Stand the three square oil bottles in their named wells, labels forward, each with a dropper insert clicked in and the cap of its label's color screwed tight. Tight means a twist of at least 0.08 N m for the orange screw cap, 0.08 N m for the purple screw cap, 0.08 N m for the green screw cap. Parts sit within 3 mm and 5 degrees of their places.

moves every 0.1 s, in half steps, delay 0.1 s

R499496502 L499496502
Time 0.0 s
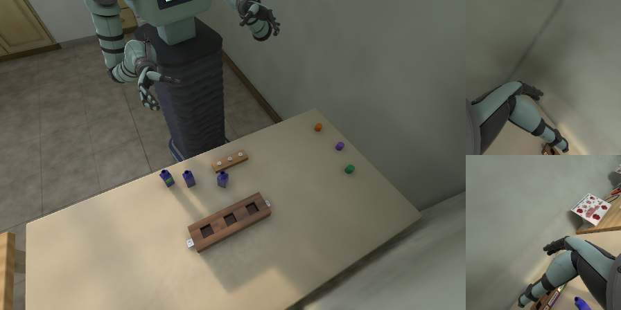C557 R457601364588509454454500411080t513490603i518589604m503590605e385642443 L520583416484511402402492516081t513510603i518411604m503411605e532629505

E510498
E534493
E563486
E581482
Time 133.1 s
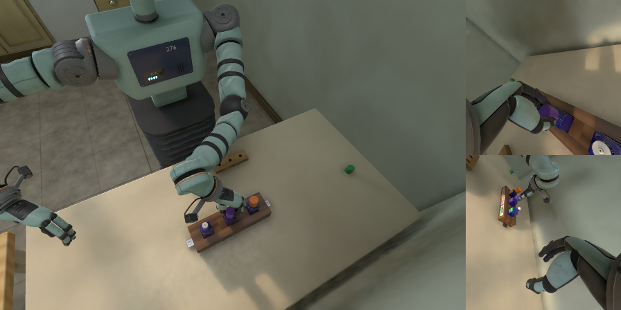C557 R404632279514592465594476476044t513510605i521567605m505568605e324597349 L502656302496600495400496493019t513477604i520447605m506445604e503624374

hold
hold
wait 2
L499496504
hold
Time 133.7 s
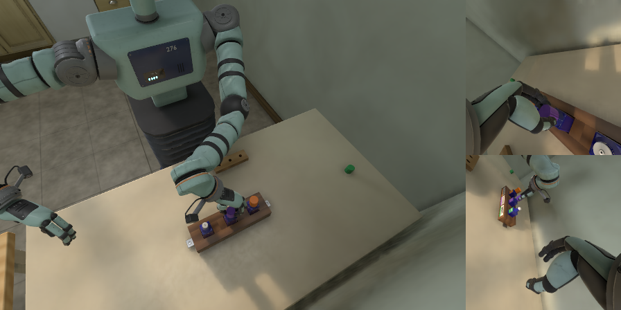C557 R405632279514592465594476476044t513510605i521567605m505568605e324597349 L502656302496600494400496493019t513477604i520447605m506445604e503624374

L499496504
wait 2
L496498505505500496500
L496500505510508493500e493478490
L499498502506548495500t501485495m499507498
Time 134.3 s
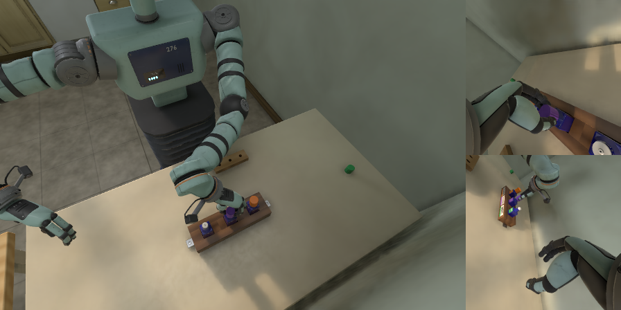C557 R405632279514592465594476476044t513510605i521567605m505568605e324597349 L501656303498600497400498494019t513477604i520447605m506445604e502622373

L502496504501592498500e596522527
L503498507500612500500
L501500508502616501500
L501498506502616501500
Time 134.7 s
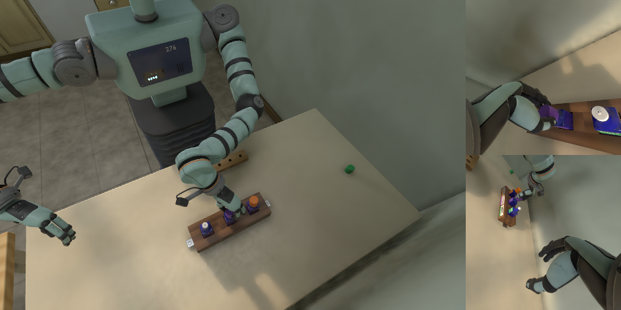C557 R405632279515592465594476476044t513510605i521567605m505568605e324597349 L501656303500600500419500558018t513477604i520447605m505446605e524625381

L499498504500616503500
L500498503500618503500t500486496
L502498504499616502500
L502498504498614503500
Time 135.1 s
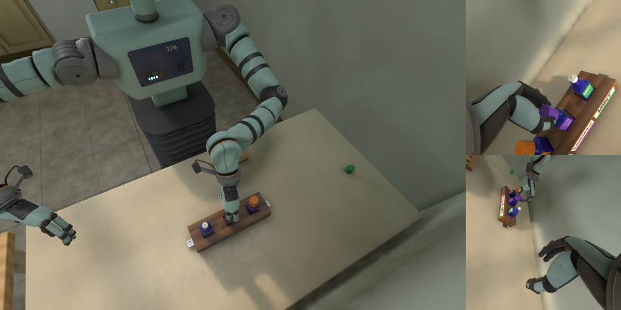C557 R405632279515592465594476476044t513510605i521567605m505568605e324597349 L501657303501600501493499600018t513477604i520447605m505446605e538624390

L503498502499616504500
L503498502500614503500
L503498502499614502500t500490497i499506498m500505498
L502498501499608502500t500496499i500502499m500502499
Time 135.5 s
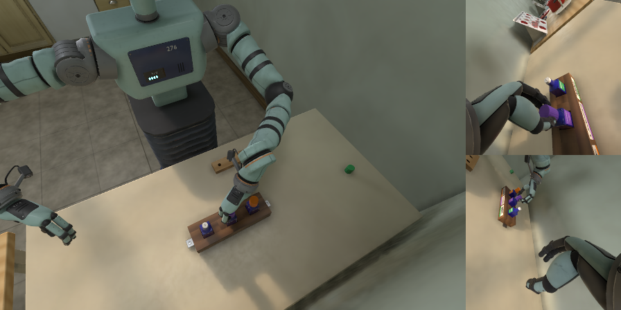C557 R405632279514592465594476476044t513510605i521567605m505568605e324597349 L501657303501600501572499570018t513477604i520447605m505446605e535621386

L502498501500600500500t500501500i500499500m500499500
L500498503500570500500t500501500
L498496506500528500500t500502500i500498500m500498500
L501496506501480498500t500502500i500497500m500497500
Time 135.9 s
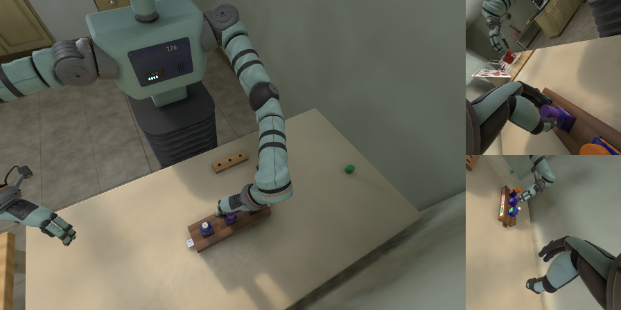C557 R404632278514592465594476476044t513510605i521567605m505568605e324597349 L501657302499600500599501515022t514479604i520445605m505445605e523613376

L504496505501432498500t500505500i500493500m500494500
L504496505500404500500t499504500
L501496506499392502500t499502500e561538556
L498496503499388502500
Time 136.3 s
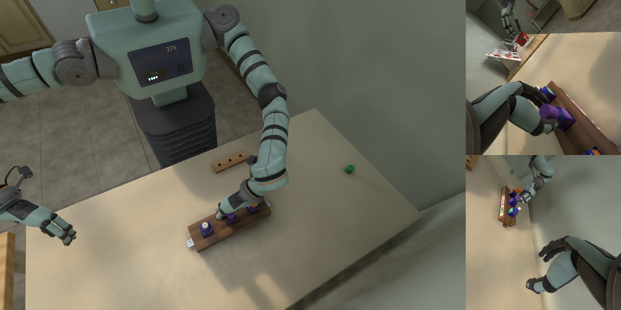C557 R405632279514592465594476476044t513510605i521567605m505568605e324597349 L502657303501600501577498563032t513483604i520439605m505439605e537622387

L496496502499386502500m501499500
L498498503497386500500
L500498503497386500500
L500496503499386502500
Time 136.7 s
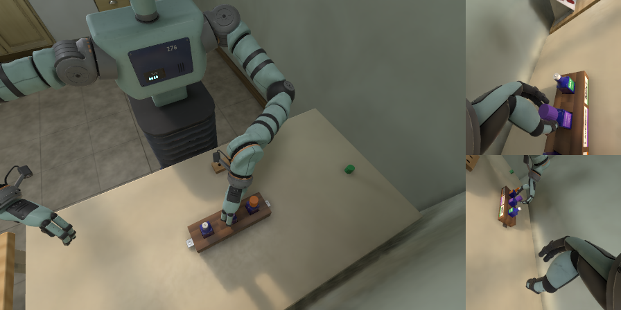C557 R404632279515592465594476476044t513510605i521567605m505568605e324597349 L501657303500600501502499600033t513483604i520438605m506438605e539622389

L500496503500386500500
L500496500501386498500
L499494502501384498500
L500496503502384497500t500496500i500504500m500504500
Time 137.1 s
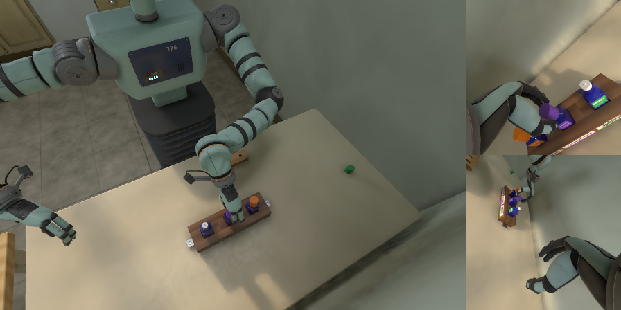C557 R405632279514592465594476476044t513510605i521567605m505568605e324597349 L501657303498600500425498566033t513483604i520438605m506438605e523623379

L500496503502386497500i500505500
L498498506502404497500t500496500i500505500m500504500
L497500508502450497500t500497500i500505500m500504500
L499498509t500497500i500505500m500504500
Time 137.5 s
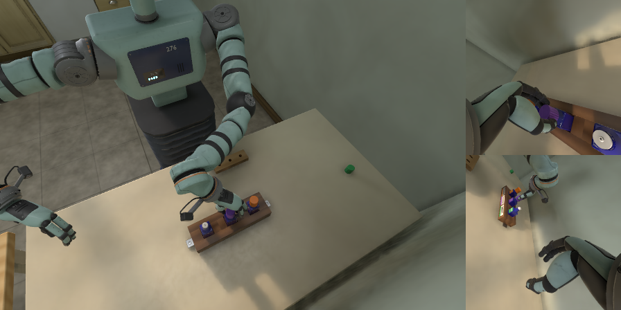C557 R404632278514592465594476476044t513510605i521567605m505568605e324597349 L501657302499600500400499496025t513479604i520443605m506442605e503618372

Lt500497500i500505500m500504500
L500498507500500500500t500499500i499501500m499500500
Lt501493498i499503499m499502499
L499496504t501486496i499506498m499505498
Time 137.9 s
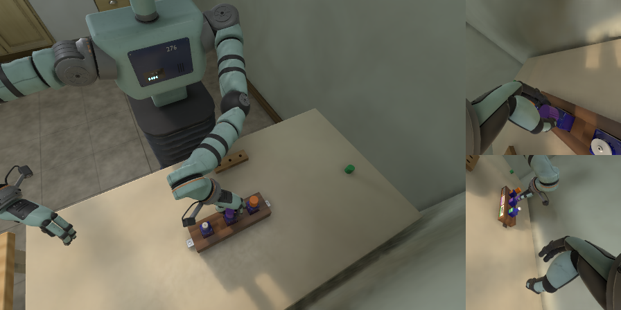C557 R405632279514592465594476476044t513510605i521567605m505568605e324597349 L501657303500600500400500494022t513479604i520445606m505444605e503618372

L500496503500518500500t501485495i499508497m500507497
L502496504500562500500t501485496i499509497m500508497e566522521
L504496505500600500500
L503498507499612502500
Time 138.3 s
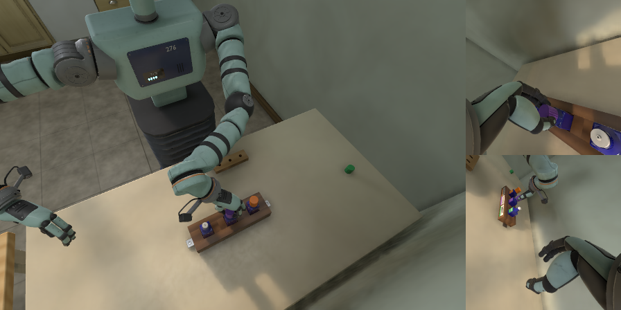C557 R404632278515592465594476476044t513510605i521567605m505568605e324597349 L501657302500600500403500525018t513476604i520446605m505444605e516622376

L501498506499616502500
L501496506500616500500
L500496503500616500500
L500496503500616503500
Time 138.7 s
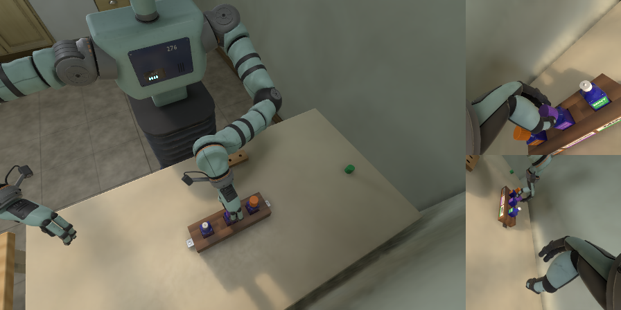C557 R405632279515592465594476476044t513510605i521567605m505568605e324597349 L501657303501600501457500590018t513476604i521446605m505444605e535623386

L503498502500616503500
L503496502499616502500
L503496502499614502500
L504496501499614502500
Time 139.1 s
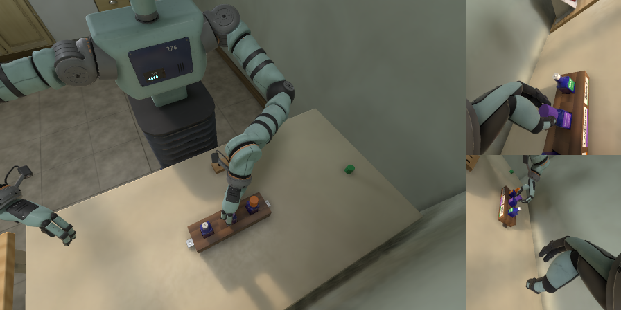C557 R405632279514592465594476476044t513510605i521567605m505568605e324597349 L501657303501600501542498591018t513476604i521446605m505444605e540622390

L503496500500612503500t500492498i499505499m500505499
L500496500500606503500t500499500i500501500m500501500
L499496502499594502500t500501500i500499500m500499500
L499496504499558502500t500501500i500499500m500498500
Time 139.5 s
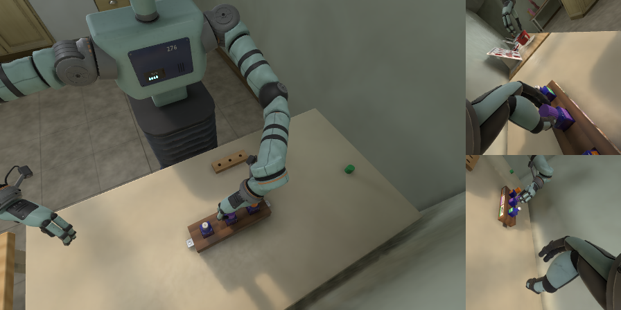C557 R405632279514592465594476476044t513510605i521567605m505568605e324597349 L501657303500600500595500531020t514478604i521446605m505444605e526615378

L499496504500516500500t500501500i500498500m500497500
L501496506501464498500t499502500i500497500m500497500
L504496505501422498500t499505500i500494500m500496500
L504498505500400500500
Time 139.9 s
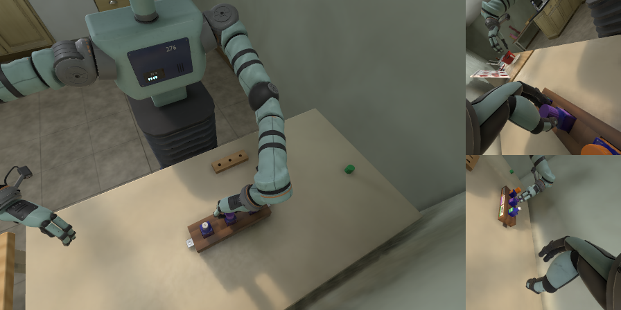C557 R404632278515592465594476476044t513510605i521567605m505568605e324597349 L501657303501600500594499534025t514480604i521443605m505441605e531618382

L501498506499390502500i499496500
L496496505499386502500
L496496502499386502500
L498496503499386502500e495502496
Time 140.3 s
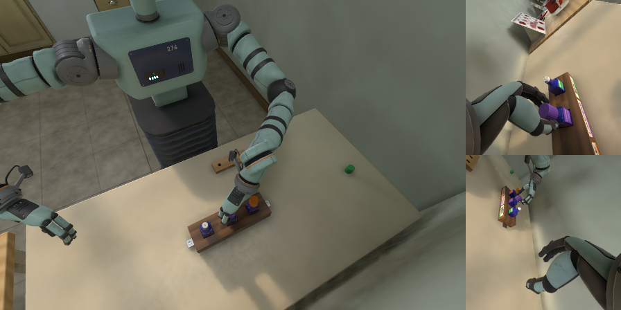C557 R405632279514592465594476476044t513510605i521567605m505568605e324597349 L501657303501600502538498593032t513483604i520438605m505438605e541619390

L500496503497386500500
L502496501498384499500
L502496501498384499500
L500496503500386497500
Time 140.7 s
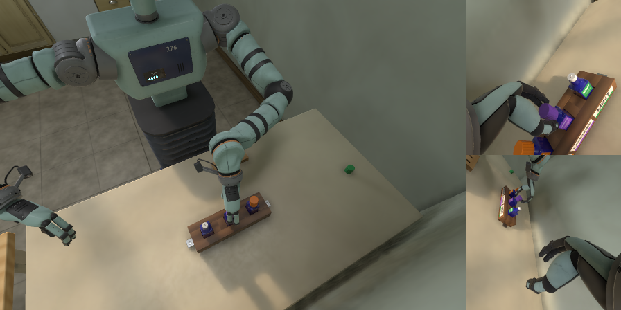C557 R405632279514592465594476476044t513510605i521567605m505568605e324597349 L501657303499600501453499588033t513484604i520438605m505438605e532620383

L499496502501386498500t500499500
L499496502501386498500t500495500i500505500m500504500
L500498503502386497500e385462452
L499496504502416497500i500505500m500504500
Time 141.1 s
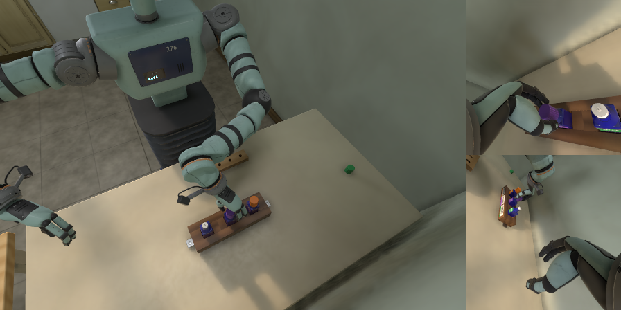C557 R404632279514592465594476476044t513510605i521567605m505568605e324597349 L501657302498600499402498521028t513481604i520440605m505440605e511617373

L500494507502462497500t500496500i500505500m500504500
L500496507501492498500i500505500m500504500
Lt500496500i500503500m500505500
Lt500497499m500501499
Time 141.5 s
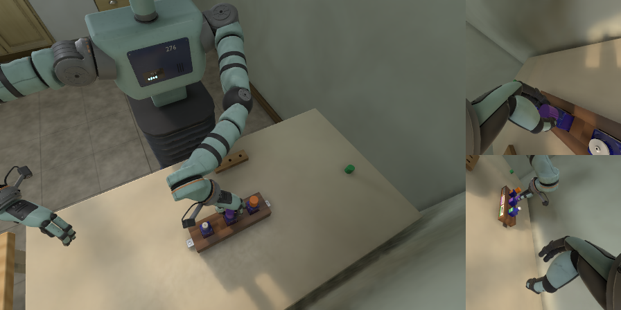C557 R405632279514592465594476476044t513510605i521567605m505568605e324596349 L501657302500600500400500494021t513478605i520445606m505444605e505614371

Lt500491498i499504499m500503499
L499496504500512500500t501485495i499507497m500505497e516498502
L500496503499554502500t501484495i499508497m500507497e564506514
L501498506499594502500i499509497m500508497
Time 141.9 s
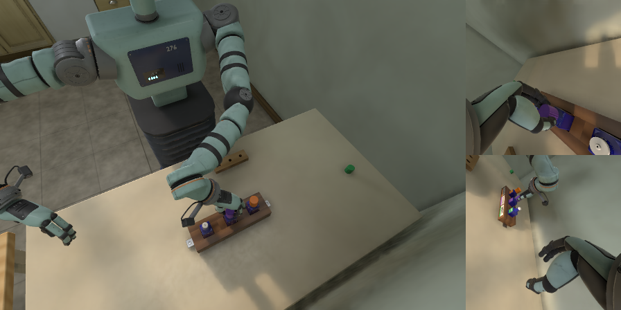C557 R404632278515592465594476476044t513510605i521567605m505568605e324597349 L501657302500600500400500503019t513476604i520445605m505444605e512615372

L504496508500610500500
L503496507500614500500
L500496503499616502500
L500496503499618502500
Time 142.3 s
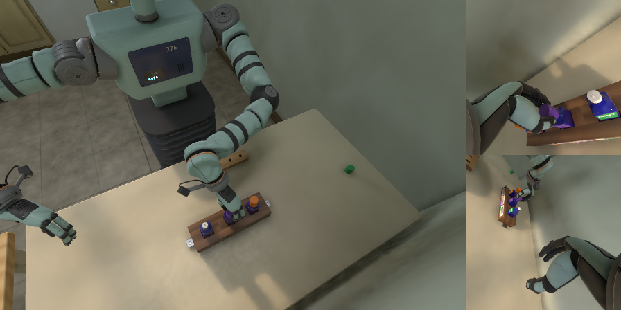C557 R405632279514592465594476476044t513510605i521567605m505568605e324597349 L501657303500600500435500576018t514476604i520446605m505445605e532619383

L500496503500616500500
L500496503499616502500
L503496502500616503500
L504496501499614502500
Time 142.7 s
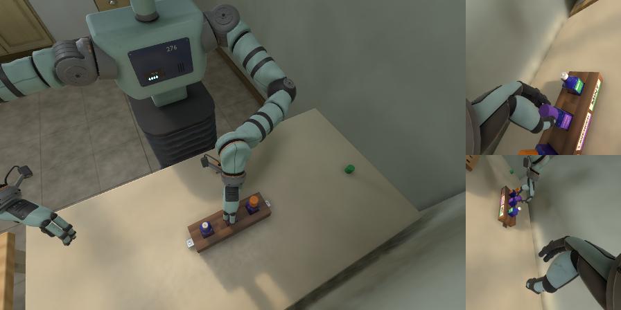C557 R405632279515592465594476476044t513510605i521567605m505568605e324597349 L501657303501600501517499598018t513476604i520446605m505445605e542618390

L503496500498614503500
L502496501500612503500t500489497i499506498m500505498
L500496503500606503500t500497500i500502500m500502500
L500496500499598502500t500501500i500499500m500499500
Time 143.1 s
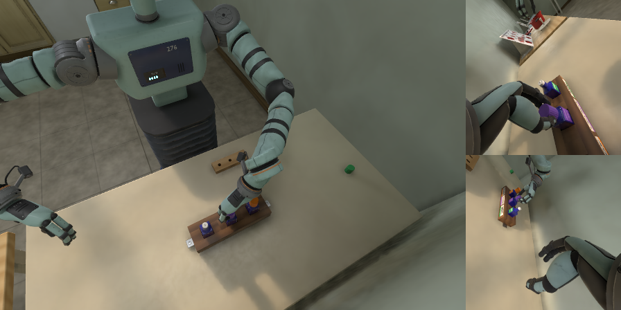C557 R405632279514592465594476476044t513510605i521567605m505568605e324597349 L501657303501600501586499552019t513476604i520445605m505445605e532617382

L498496503499568502500t500501500i500498500m500498500
Lt500502500i500498500m500498500
L502496504500474497500t500502500i500497500m500497500
L504496505500428497500t499504500i500495500m500495500
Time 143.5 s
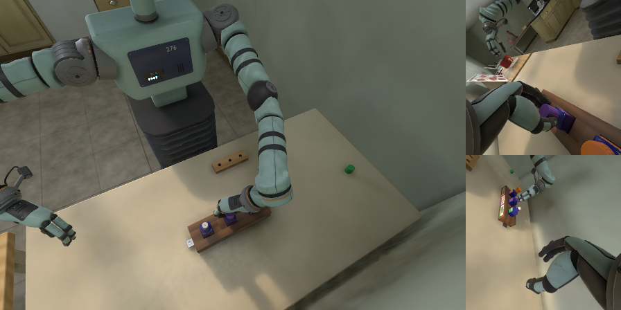C557 R404632278515592465594476476044t513510605i521567605m505568605e324597349 L501657302500600500597500523024t514479604i521443605m505442605e526614378

L505496506500402500500t499504500m500496500
L501498506499390502500
L498498503499386502500i499498500
L496496502499386502500e523494519
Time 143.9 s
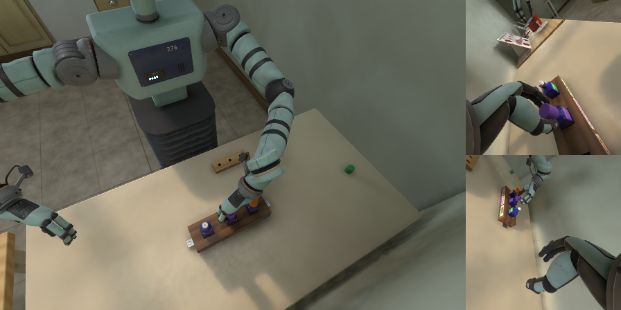C557 R405632279514592465594476476044t513510605i521567605m505568605e324597349 L502658303501600501560498580032t513483604i521439605m505438605e541617389

L498496503499386502500
L498496503497384500500
L499496502497384500500
L502496501498384499500
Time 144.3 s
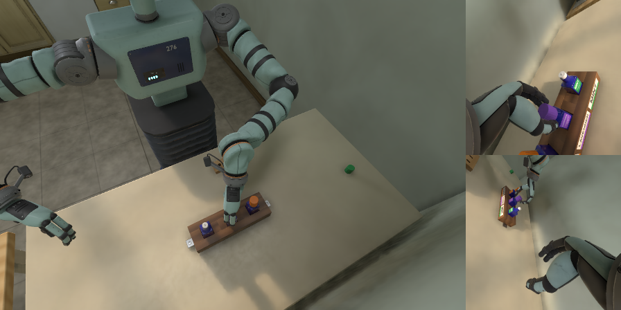C557 R404632279514592465594476476044t513510605i521567605m505568605e324597349 L501658303499600501478499597032t513483604i520438605m505438605e538616386

L502494501500384497500
L500496503500384497500
L499496502500386497500t500495500i500505500m500505500
L499496502501386498500e387468451
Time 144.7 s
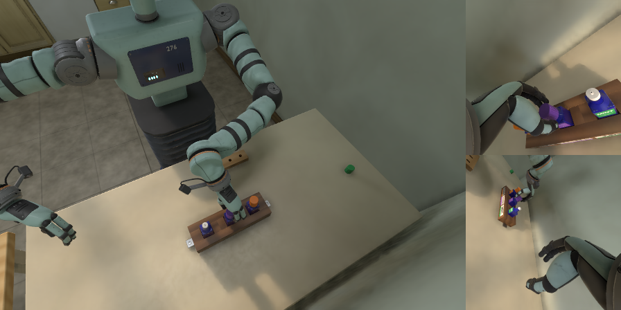C557 R405632279514592465594476476044t513510605i521567605m505568605e324597349 L501658303498600500411499545032t513483604i520438605m505438605e519615375

L499496504502408497500t500495500e402454462
L501494506501452496500t500496500i500505500m500505500
Lt500496500i500505500m500505500
Lt500501500i500503500m501500500
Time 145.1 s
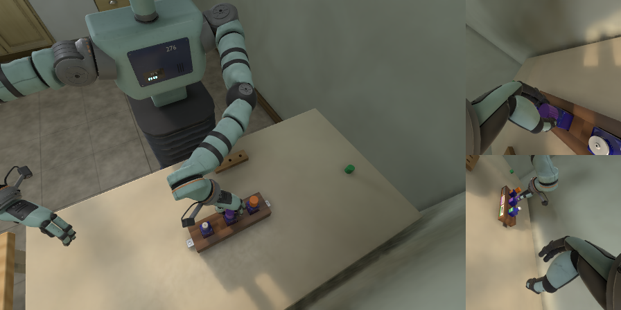C557 R404632278514592465594476476044t513510605i521567605m505568605e324596349 L501658303500600501400500493022t513478605i520443605m505444605e507609370

Lt500494498m500502499
Lt501487497i499504499m500504498
Lt501482495i499506498m499507497
L499496504500512500500t501484495
